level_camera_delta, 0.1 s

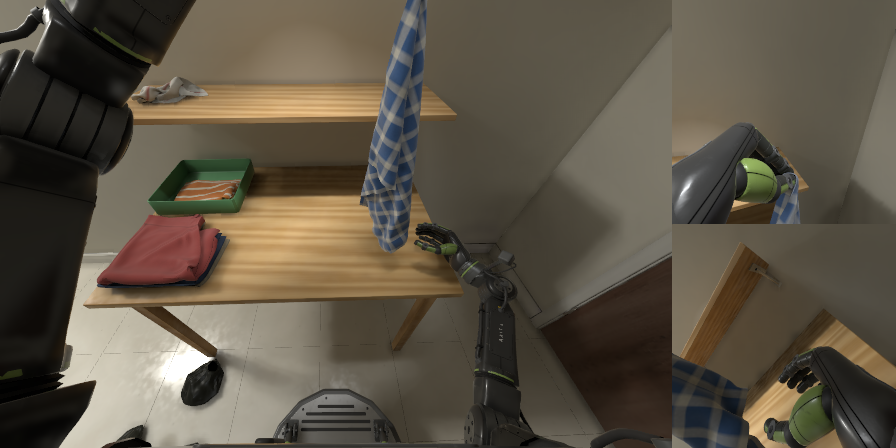R 244 488 427, -94 -2 34, 34 0 94, 47, tips 15 16 124, 21 78 125, 4 78 125, -12 78 122, -28 80 109. L 104 -37 451, 79 57 22, -1 37 -93, 0, tips 15 -41 125, 17 -51 126, 4 -46 125, -13 -47 122, -27 -49 110. Base. Head 0 46. Camera 605, 0 72 70, 100 0 0

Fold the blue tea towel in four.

R495488487500500500501t500500500m500500500l500499500 L500500500t503476489i502515495m500506497r500499500l500499500 B500500500
